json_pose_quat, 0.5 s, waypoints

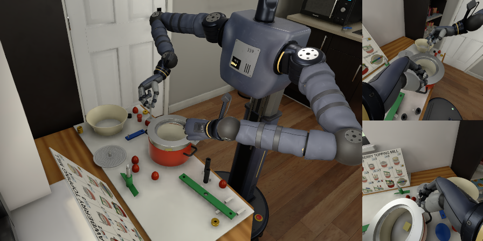R 439 -171 212, 29 65 -71, 92 -40 1, 1, tips 15 37 124, 24 54 125, 7 52 125, -10 42 56, -22 42 51. L 373 50 210, -51 -49 -71, -70 71 0, 1, tips 15 -39 124, 23 -52 125, 6 -56 125, -10 -43 56, -22 -42 51. Camera 925 635 827, -51 -63 -59, -80 59 6
{"right": {"position": [0.439, -0.171, 0.212], "rotation": [0.206, -0.772, -0.509, -0.322], "gripper": 0.001, "thumb": [0.015, 0.037, 0.124], "index": [0.024, 0.054, 0.125], "middle": [0.007, 0.052, 0.125], "ring": [-0.010, 0.042, 0.056], "little": [-0.022, 0.042, 0.051]}, "left": {"position": [0.373, 0.050, 0.210], "rotation": [0.354, 0.350, -0.855, 0.142], "gripper": 0.001, "thumb": [0.015, -0.039, 0.124], "index": [0.023, -0.052, 0.125], "middle": [0.006, -0.056, 0.125], "ring": [-0.010, -0.043, 0.056], "little": [-0.022, -0.042, 0.051]}}

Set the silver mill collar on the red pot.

{"right": {"position": [0.432, -0.178, 0.203], "rotation": [0.207, -0.772, -0.508, -0.321], "gripper": 0.000, "thumb": [0.016, 0.051, 0.119], "index": [0.023, 0.048, 0.123], "middle": [0.006, 0.045, 0.122], "ring": [-0.010, 0.042, 0.057]}, "left": {"position": [0.370, 0.044, 0.203], "rotation": [0.354, 0.349, -0.855, 0.144], "gripper": 0.000, "thumb": [0.017, -0.052, 0.119], "index": [0.022, -0.047, 0.123], "middle": [0.006, -0.051, 0.122], "little": [-0.021, -0.041, 0.051]}}
